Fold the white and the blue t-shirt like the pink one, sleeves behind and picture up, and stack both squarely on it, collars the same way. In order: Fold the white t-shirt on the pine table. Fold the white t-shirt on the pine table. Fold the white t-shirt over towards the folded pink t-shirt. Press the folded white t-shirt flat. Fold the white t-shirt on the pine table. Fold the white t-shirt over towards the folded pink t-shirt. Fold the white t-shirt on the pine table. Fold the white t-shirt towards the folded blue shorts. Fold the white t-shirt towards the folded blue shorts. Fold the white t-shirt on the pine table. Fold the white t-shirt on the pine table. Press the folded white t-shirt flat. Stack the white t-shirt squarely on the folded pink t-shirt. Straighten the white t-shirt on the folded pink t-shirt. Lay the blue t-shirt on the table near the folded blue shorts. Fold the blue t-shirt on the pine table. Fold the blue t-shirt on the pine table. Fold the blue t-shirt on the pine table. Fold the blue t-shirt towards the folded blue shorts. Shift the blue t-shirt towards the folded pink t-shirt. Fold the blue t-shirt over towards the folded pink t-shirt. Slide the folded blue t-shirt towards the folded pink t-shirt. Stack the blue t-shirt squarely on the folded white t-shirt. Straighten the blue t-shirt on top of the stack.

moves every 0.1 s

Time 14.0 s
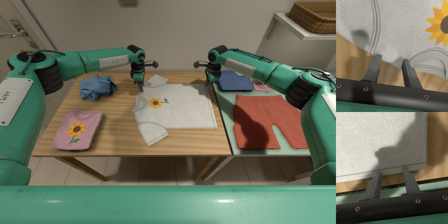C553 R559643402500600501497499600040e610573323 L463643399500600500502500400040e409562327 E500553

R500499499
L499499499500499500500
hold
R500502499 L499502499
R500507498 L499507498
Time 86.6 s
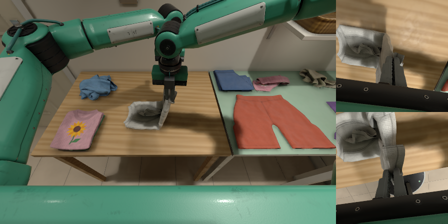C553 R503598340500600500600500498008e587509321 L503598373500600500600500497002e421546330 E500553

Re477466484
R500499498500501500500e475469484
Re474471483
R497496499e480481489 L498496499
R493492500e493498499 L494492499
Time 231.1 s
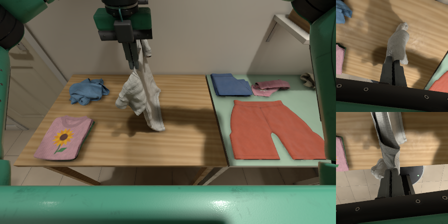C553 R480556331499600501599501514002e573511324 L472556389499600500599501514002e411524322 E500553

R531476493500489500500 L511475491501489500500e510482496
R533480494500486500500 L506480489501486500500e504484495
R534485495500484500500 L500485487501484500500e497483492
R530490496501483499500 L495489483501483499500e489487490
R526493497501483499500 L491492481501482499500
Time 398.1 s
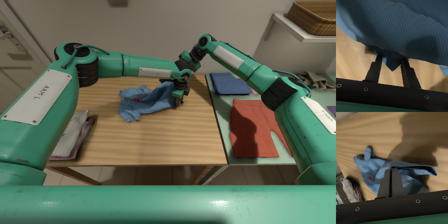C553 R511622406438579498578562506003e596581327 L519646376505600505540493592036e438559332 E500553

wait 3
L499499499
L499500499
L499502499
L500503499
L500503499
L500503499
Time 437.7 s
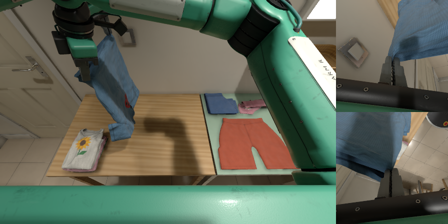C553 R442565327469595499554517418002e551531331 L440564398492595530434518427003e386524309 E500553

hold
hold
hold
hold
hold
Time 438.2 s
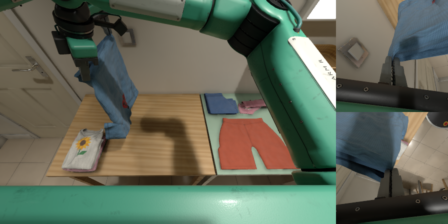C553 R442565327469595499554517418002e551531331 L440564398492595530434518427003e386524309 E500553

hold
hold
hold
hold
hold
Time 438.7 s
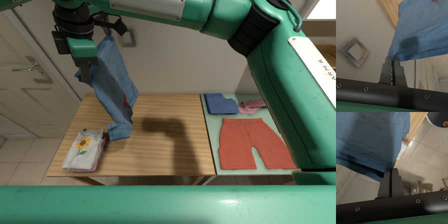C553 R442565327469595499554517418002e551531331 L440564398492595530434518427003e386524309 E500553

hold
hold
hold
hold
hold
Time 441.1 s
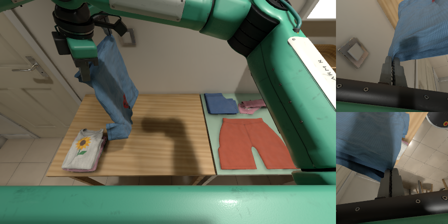C553 R442565327469595499554517418002e551532331 L440565398492595530434518427003e386524309 E500553

R501521499e499523500 L501520499e502522502
R501526499e500527501 L501526500e502526503
R501525498e500526501 L501526499e501525503
R502521498e500523501 L502521499e502523502
R502519498e500523500 L502519498e502522502
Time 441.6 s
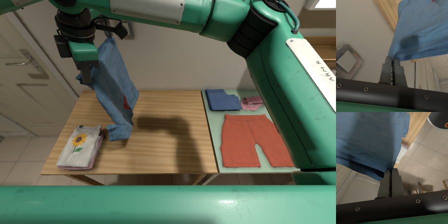C553 R442567327469595499554517418002e551532331 L440566398492595530434518427003e386524309 E500553

R502519498e499523500 L502518498e502522502
R501518499e499522500 L501518499e502522502
R501514499e498519499 L501514500e503520502
R501507498 Le504512502
hold
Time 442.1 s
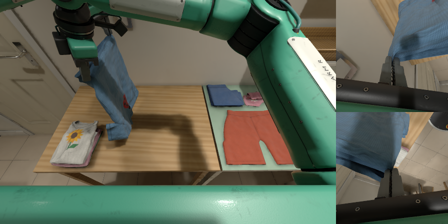C553 R442565327469595499554517418002e551531331 L440564398492595530434518427003e386523309 E500553

hold
L501500498
hold
hold
R501499499 L501499499
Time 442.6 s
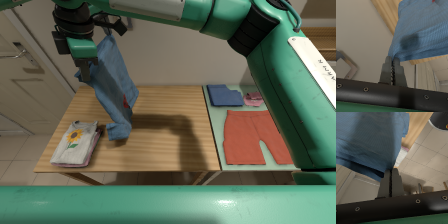C553 R442565327469595499554517418002e551532331 L440564398492595530434518427003e386524309 E500553

hold
R504500498 L503499498
R510502499 L509503499
R518506500 L518507500
R527510501 L527512500
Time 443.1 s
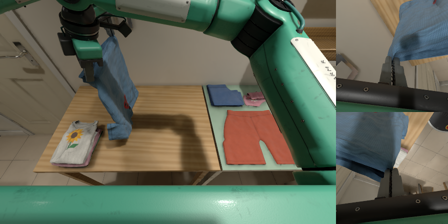C553 R446566328469595499554517418002e555533332 L444566398492595530434518427003e388524311 E500553

R532514500 L532515500
R533517499 L533517499
R532519498 L531519499501501499500
R530520498499500501500 L529520499
R529521498e533515500 L529521499501500498500
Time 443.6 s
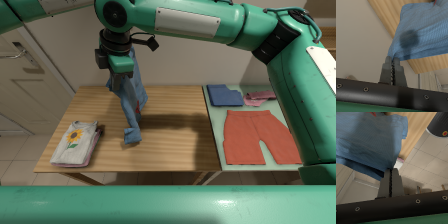C553 R462575328468595499554517418002e571540334 L459576398493595531434519427003e396527316 E500553

R529522498500500502500 L530522499500500498500
R529522498 L529522499
R528523499500500501500 L528522499501501499500e518509511
R528524499499500501500 L527523499501501498500e517509510
R527524498 L527524499
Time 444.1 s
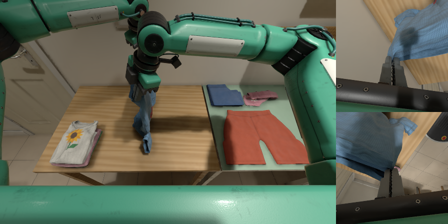C553 R476588329466594499553519418002e588548333 L474588399496595531434521427003e404532322 E500553

R526524498500500501500 L526524500501500499500
R526524498500500502500 L526524500
R526525498 L526524499502501499500
R526525499500500501500 L526525499
R525525499 L524525499502500499500
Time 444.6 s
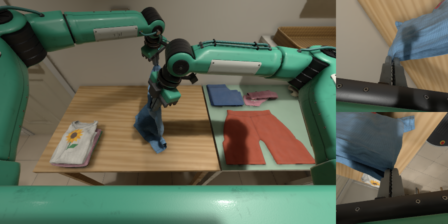C553 R490602329463593499553520418002e603558328 L488602399497595532434523428003e414538327 E500553

R525525498 L525525499
R524526498500500501500 L524525499502501499500
R524526499 L525526499502501498500
R524526499e524512485 L524526500
R524525498 L524526499501500499500
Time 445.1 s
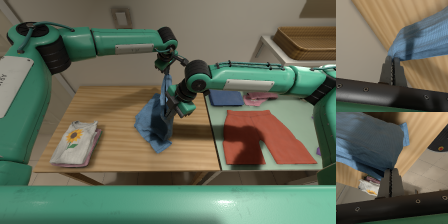C553 R503616329462593499553521418002e617566321 L501616399499594534435526429003e424547331 E500553

R524526499 L524526499502500499500
R524526498 L524526499502501498500
R523526499 L523526500502501498500
R523526499 L523526499
R523527499 L523527499502500499500
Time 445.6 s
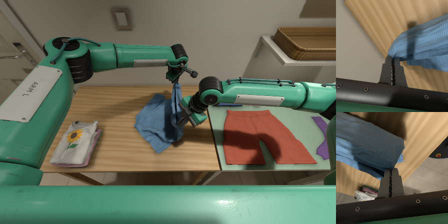C553 R516631330462593499553521418002e628573312 L514631400501593536435528429003e436556332 E500553

R523527498 L523526500502500498500
R523527499 L523526499
R523526499e514506484 L523526500501501498500
R523526499e513504485 L522527500
R522526499 L522527499501501498500
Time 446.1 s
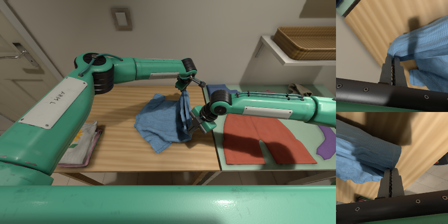C553 R529645330463593499553521418002e637577303 L526646400504593537436531430003e448566332 E500553

R522526499 L523526499
R523527499500500499500 L523526499
R523527499500500498500 L523526499501500499500
R522527499500500498500 L522526499501500498500
R521525499500500498500 L520525499501500498500
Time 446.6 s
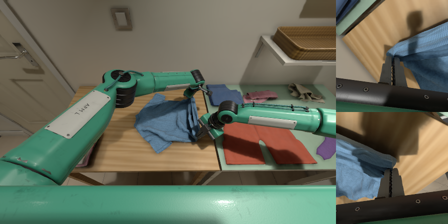C553 R541660331464593499554520418002e642581295 L539661400506593537436532430003e464578327 E500553

R517520500 L517520499
R511514499500500499500 L511513499
R505506499 L505505499
hold
hold
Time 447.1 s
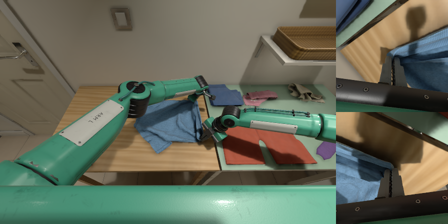C553 R547667331465594499554519418002e644582292 L544667401507592538436533430003e473584323 E500553

hold
hold
hold
hold
hold
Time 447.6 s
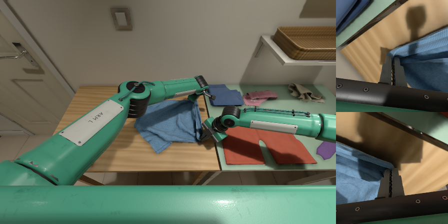C553 R546667331466594499554519418002e644582292 L544667401507592538436533430003e473584323 E500553

hold
hold
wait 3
R501507500 L500505497
R502513502500500500512e496503504 L501510496500500500511
R502511501 L502510496
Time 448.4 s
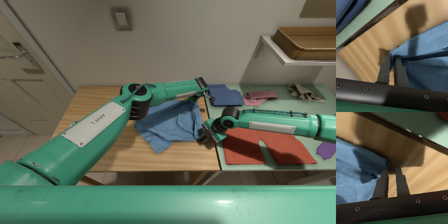C553 R547670332465594499554519418014e643583293 L545670400507592538436533430014e474585322 E500553

R501505501500500499509 L501504497500501499515
R500500500 L500500497
R499497500 L498499497500500500500
R501490500 L500493497
R503482499500500500506 L500484496500500500506
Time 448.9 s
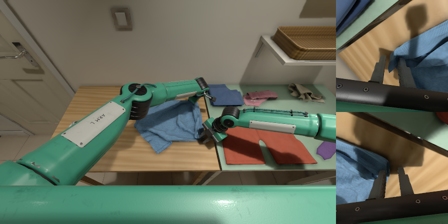C553 R548668332466594499554518418030e643582293 L546669399507592538436533431030e474585322 E500553

R505471499 L499472495
R505465499 L497465495
R503475499 L497475496
hold
hold
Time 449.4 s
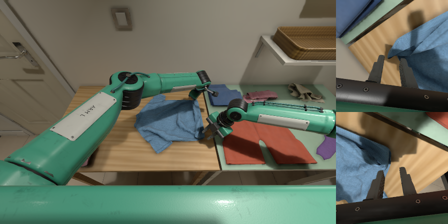C553 R550658332466594499554518418030e647577290 L545658398507592538436533431030e468577327 E500553

hold
hold
hold
R498499499
R497499499 L497499499
hold
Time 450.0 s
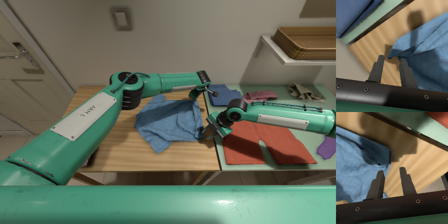C553 R550658332466594499554518418030e646577290 L545658398507592538436533431030e468577327 E500553

hold
L499498498
hold
R499498500501499500500 L498497499500499500500
R499496501502495499500 L495494498499498499500
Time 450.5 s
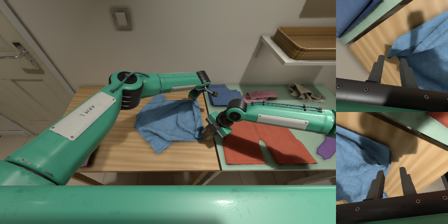C553 R549658332466594499554519418030e646578290 L545658398507592538436533430030e468577327 E500553

R499493502504490499500 L491490497498497499500
R499490503505486498500 L487487497497496499500
R500488504506483497504e497492507 L485486497497495498504
R500487505506482497500e496489509 L485486497497495498500
R499488506506482498500e496492508 L483486498497495498500
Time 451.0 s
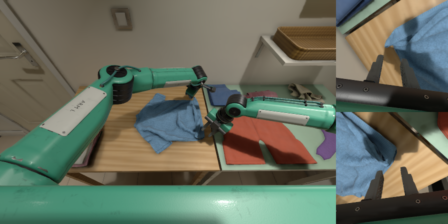C553 R550653335470595499574523437034e645574293 L539653397507594534443532424034e460573329 E500553

R499489508506482498500 L483486497497495498500
R500490508506482497500 L483488497497495499500
R499491509505482497500 L483489498497494499500
R499492509505482497500 L483491499497494499500
R499493509505482498500 L482493499497495499500
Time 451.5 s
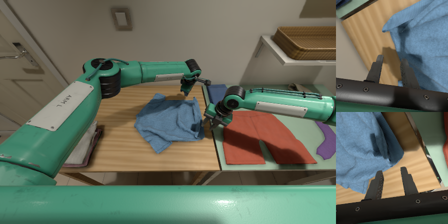C553 R550648339475597499591524467034e643572297 L530647396506595529451529417034e451569331 E500553

R499494510506482498503 L481495499497495499503
R498494512506482497500 L482495498497494499500
R497495513505481497500 L481495499498494499500
R497495514505481497500e490494513 L480495500498495500500
R496495515506482498500 L479496501498495500500
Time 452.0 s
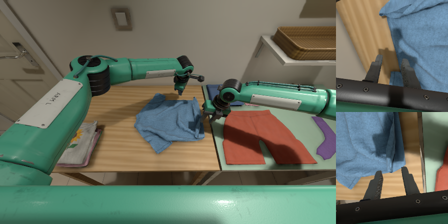C553 R549646346479598500598521503037e640570301 L521645396505597525460525412037e442567332 E500553

R495495516506482498500 L480496501498494500500
R495496517505482497500 L479496501498494500500
R494496519505482497500 L479496502498494500500
R493496520506482497500 L477497502498494500500
R493496520506482497500 L478497502498494500500
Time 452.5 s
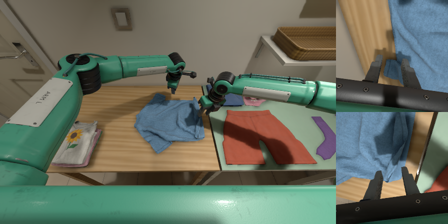C553 R546644356483598503592515537037e634569307 L510643397502597522470522407037e435566332 E500553

R493496520505481497500 L478497502498494500500
R492497520505481497500e484495515 L478497502498494500500
R492497521504482497500 L477498502499494500500
R492497521504482496500 L477498503499494500500
R492498521504482496503 L477499503498494500503
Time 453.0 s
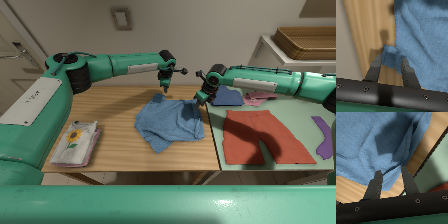C553 R542643367487599506574506567037e626567314 L499643399500598520480519404037e428565331 E500553

R492499521504481496500 L478498503498494499500
R492499521503481497500 L477499502498494499500
R491500521502481497500 L477500502498494499500
R490502522502482496500 L477502503498494499500
R489503522502482496500 L477502503498493499500
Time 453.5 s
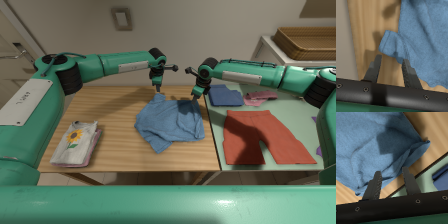C553 R538643379491599506547499588040e616567321 L487643401500599516492516402040e421566330 E500553

R488504523502481496500e474500514 L476503503498493499500
R488504523502481496500e471501515 L476504504498493499500e494502499
R487505524502481496500e469504514 L476505504497493499500
R487506524502481497500e469505513 L476504504497493499500
R486507525502481497500 L476505504497493499500
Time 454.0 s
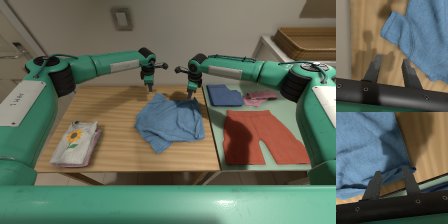C553 R531646392496600506514494599040e602568328 L475645403500599511505511401040e415566328 E500553

R485508525501481496500 L476506505498493500500
R486507523501483496500 L478505505498494500500
R490506517501487497500 L482505503498495500500
R494503511501492498500 L489502501499497500500
R498500505501496499500 L496500499
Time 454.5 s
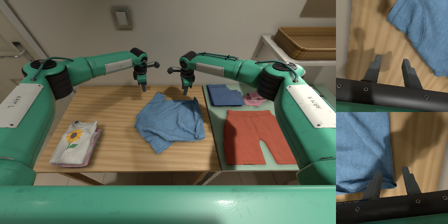C553 R525650402500600506487494599040e587571332 L465648405500600507515507401040e413568327 E500553

hold
hold
hold
hold
hold
R501499499 L501499500
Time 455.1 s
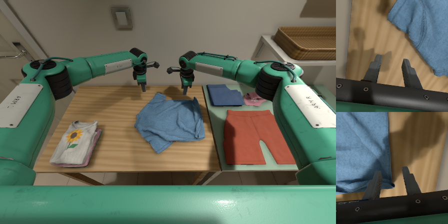C553 R525650403500600507485493599040e586571332 L464648406500600507515507401040e413568327 E500553

hold
L501499499
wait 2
B500500499
B500500490
B500500474
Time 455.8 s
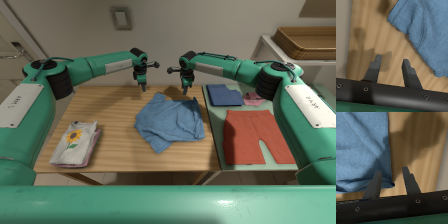C553 R525650403500600507485493599040e587571332 L465648406500600507515507401040e414568327 E500553

B500500461
B500500459
B500500470
B500500487
hold
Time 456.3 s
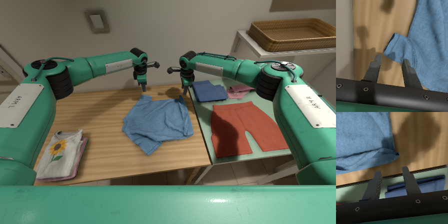C553 R525650403500600507486493599040e586571332 L464648406499600507515507401040e412568327 E500553

R498498498500500500500
R500499499
hold
hold
hold
